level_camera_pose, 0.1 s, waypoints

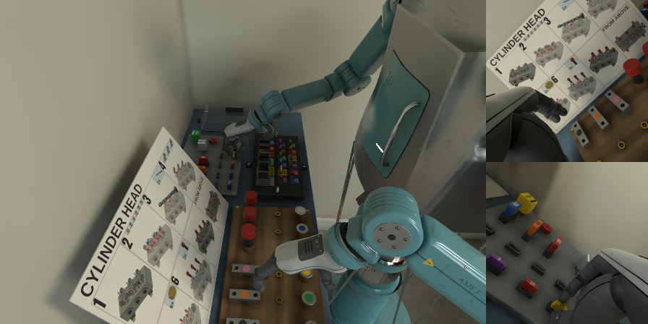R -32 625 794, -9 100 2, -98 -10 18, 5, tips 15 33 124, 15 61 126, 6 44 74. L 90 500 266, 3 100 0, 100 -3 -8, 96, tips 15 12 123, 21 -106 124, 4 -106 125. Base. Camera 647, 0 64 77, 100 0 0
R492656448491600502402490518005t500500500i500500500m500500500 L522625317503600500600497492096t500500500i500500500m500500500 B500500500

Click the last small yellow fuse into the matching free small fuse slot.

R492656448491600502402491518000t501505500i501494500m500500499 L522625317502600500600498492096 B500499500
